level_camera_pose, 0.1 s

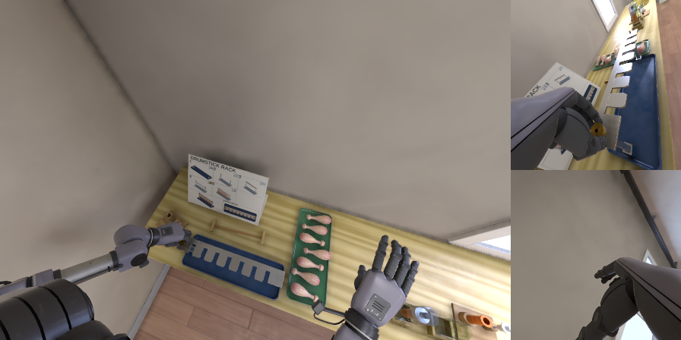R 296 524 78, 53 45 71, 25 -89 38, 96, tips 15 -12 123, 26 105 124, 5 106 125, -16 106 122, -40 102 103. L -306 846 184, 0 100 1, -90 0 -44, 19, tips 15 -30 124, 22 -64 125, 5 -63 125, -12 -43 55, -28 -40 50. Base. Camera 1043, 0 84 54, 100 0 0
R574631270553545571525411538096t500500500i500500500m500500500r500500500l500500500 L423711296500600501410500456019t500500500i500500500m500500500r500500500l500500500 B500500500

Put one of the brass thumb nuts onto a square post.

L424711296500600500401500489003t501478492i499510497m500513494
